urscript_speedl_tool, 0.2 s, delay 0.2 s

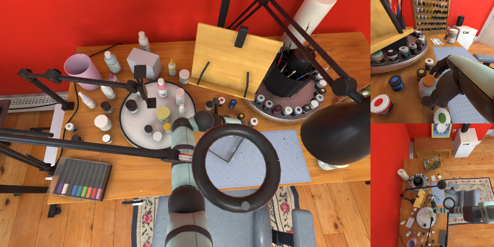R 210 757 308, 17 86 47, 94 0 -34, 60, tips 15 9 124, 24 84 126, 5 84 125, -11 40 66, -27 37 60. Base. Camera 813, 0 93 36, 100 0 0

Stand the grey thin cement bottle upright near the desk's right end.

speedl(in_tool([-0.009, 0.004, 0.039, 0.00, 0.00, 0.00]), a=5)
rq_move(95)
set_thumb([0.000, 0.000, 0.000])
set_index([0.000, 0.000, 0.000])
set_middle([0.000, 0.000, 0.000])
set_ring([0.000, 0.000, 0.000])
set_little([0.000, 0.000, 0.000])
set_base([0.000, 0.000, 0.00])
